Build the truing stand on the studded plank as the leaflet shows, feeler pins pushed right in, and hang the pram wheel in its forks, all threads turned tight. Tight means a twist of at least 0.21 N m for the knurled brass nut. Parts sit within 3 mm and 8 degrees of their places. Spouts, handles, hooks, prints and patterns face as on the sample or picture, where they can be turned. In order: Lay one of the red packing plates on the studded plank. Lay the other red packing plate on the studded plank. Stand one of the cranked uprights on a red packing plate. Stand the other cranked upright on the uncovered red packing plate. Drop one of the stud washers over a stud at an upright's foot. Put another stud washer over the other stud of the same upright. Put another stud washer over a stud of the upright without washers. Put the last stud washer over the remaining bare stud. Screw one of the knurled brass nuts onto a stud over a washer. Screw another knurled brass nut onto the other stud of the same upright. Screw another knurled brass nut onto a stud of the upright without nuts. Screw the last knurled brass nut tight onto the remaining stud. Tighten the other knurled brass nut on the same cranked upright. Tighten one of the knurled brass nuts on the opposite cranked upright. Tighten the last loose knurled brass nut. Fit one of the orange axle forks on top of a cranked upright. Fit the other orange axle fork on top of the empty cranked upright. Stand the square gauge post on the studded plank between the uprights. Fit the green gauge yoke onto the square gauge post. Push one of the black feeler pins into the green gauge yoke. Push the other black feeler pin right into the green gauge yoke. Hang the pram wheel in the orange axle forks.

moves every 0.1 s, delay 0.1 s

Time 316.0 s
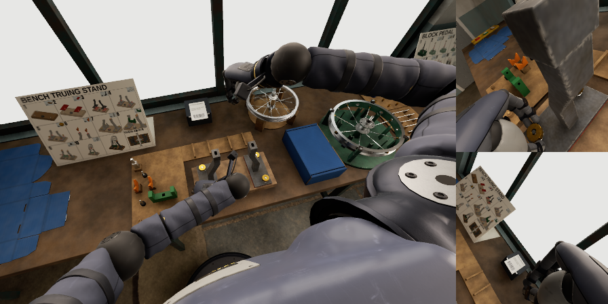C557 R504599360486598515434479573000t514538623i519549625m506544568r490541560l478540555e606561321 L482677322501598518600500491025t515474625i523434626m507434626r491460566l479461559e446615262 E473557

L500500499500501500500t500500499i500504500
L499500500500508500500t501487496i499506497m499507497r499499499l500500499
L499500500500516500500t502475491i498512495m499514494r500500497l500500497
L499500500500522500500r500500497e475497501
L499500500500525500500i498512496m500511496r500500497l501499497e474498497
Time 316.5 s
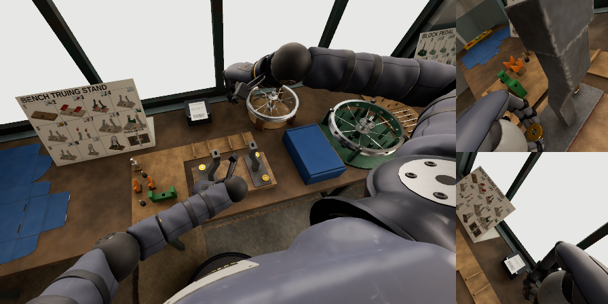C557 R504599360486598515434479573000t514538623i519549625m506544568r490541560l478540555e606561321 L482678322503598517598500480020t516472624i524437625m506437625r490460565l479461558e442615261 E473557

L499499501500526500500t500475491i498513496r500500497l501499498e474501492
L499499501500526499500t498471489i498514495m500511495r500500497l501499498
L500499502500526499500t497469487i498516494m500512495r500500497l500500498
L500499502500525500500t495468486i497517494r500500497l500500498
L500499502500524500500l500500498
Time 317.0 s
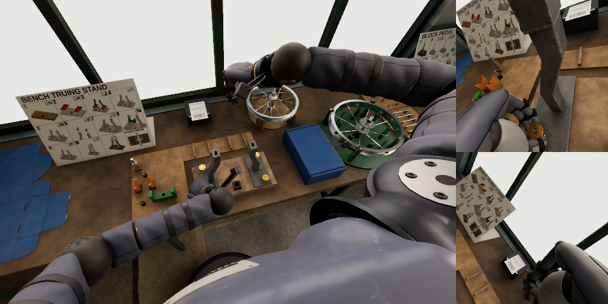C557 R504599360486598515434479573000t514538623i519549625m506544568r490541560l478540555e607561321 L482678322511599513579500438017t522470624i524437625m505440624r490460560l479459554e428614260 E473557

L500499501500521500500t492469486r500499498l500499498e478489503
L500499500500513499500
hold
Lt490470487r499499499l500499499
hold
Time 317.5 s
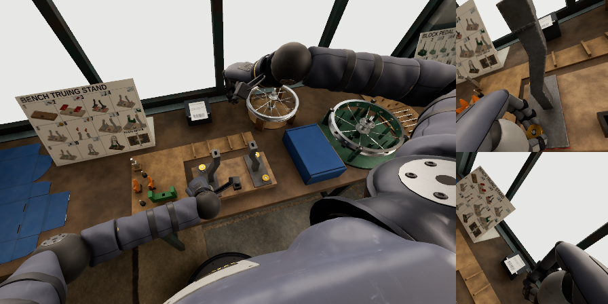C557 R504599360486598515434479573000t514538623i519549625m506544568r490541560l478540555e606561321 L482678322514599510558500418016t523469624i522438625m505439624r491459557l479459552e420610260 E473557

Lt496477492i499512496m500509496
Lt496492498i500504499m500503499r501500500l500501500
Lt500501500i500499500m500499500r501501501
Lt499502500i500498500m500498500
Lt499503500i500497500m500497500
Lt499504500i500496500m500496500
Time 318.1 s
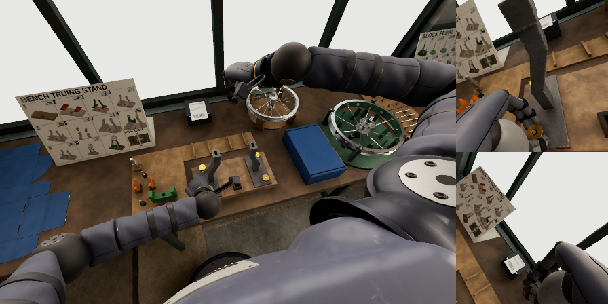C557 R504599360486598515434479573000t514538623i519549625m506544568r490541560l478540555e607561321 L482678322514598510558500418021t524472624i523436625m505437625r491459557l478459551e420610260 E473557

Lt495506500i500494500m501493500r499500503l500500501
Lt494504500i501495500r499501504l501502505
Lt494502500m501496501r500500507l501501504
Lr500500505l501502504
Lt498500500l501501503
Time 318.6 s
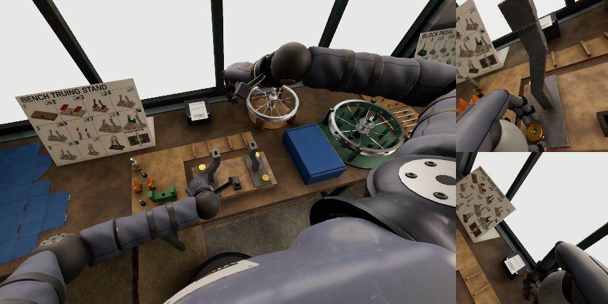C557 R504599360486598515434479573000t514538623i519549625m506544568r490541560l478540555e606561321 L482677322515598510558499418033t517477624i523429625m506429625r490460563l479460555e420610260 E473557

Lr500500502
Lt499500500l500500502
Le499494506
Ll500500501e498488512
Ri500502500 Ll500500501e499487514
L500499500500491500500
